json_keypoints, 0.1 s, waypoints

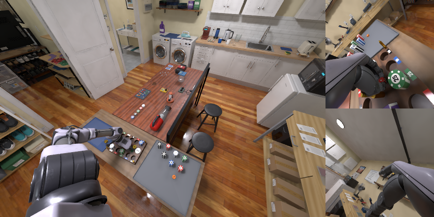R 318 -250 429, 88 0 -47, 47 0 88, 96, tips 15 -12 123, 26 105 124, 5 106 125, -16 106 122, -40 102 103. L 129 545 59, 4 14 -99, -55 83 10, 11, tips 15 -33 124, 22 -60 125, 5 -60 125, -12 -42 56, -28 -39 51. Base. Head 59 48. Camera 200 68 998, 34 57 -75, 86 -51 0
{"right": {"points": [211.8, -250.2, 485.5, 290.1, -250.2, 377.6, 344.9, -250.4, 479.9], "thumb": [15.0, -12.1, 123.1], "index": [25.9, 105.4, 124.4], "middle": [5.0, 106.4, 125.3], "ring": [-16.1, 106.2, 121.7], "little": [-39.7, 102.0, 103.2]}, "left": {"points": [124.5, 528.5, 178.0, 120.1, 558.5, 60.8, 137.5, 532.5, 57.7], "thumb": [15.0, -33.3, 123.8], "index": [21.6, -60.0, 124.8], "middle": [5.0, -59.6, 125.2], "ring": [-11.7, -41.9, 56.2], "little": [-27.6, -39.4, 51.2]}, "base": [0.0, 0.0, 0.000], "head": [1.034, 0.841]}

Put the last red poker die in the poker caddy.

{"right": {"points": [212.1, -249.7, 486.2, 289.7, -249.9, 377.8, 345.2, -250.7, 479.7], "thumb": [15.0, -12.0, 123.1], "ring": [-16.1, 106.2, 121.8]}, "left": {"points": [123.1, 523.1, 177.4, 123.9, 553.2, 60.8, 134.8, 536.6, 58.3], "thumb": [15.9, -43.4, 120.4], "index": [21.6, -54.3, 123.1], "middle": [5.0, -54.1, 123.1], "ring": [-11.4, -41.1, 56.6], "little": [-27.3, -39.5, 51.1]}, "base": [-0.2, -0.5, 0.000], "head": [1.031, 0.841]}
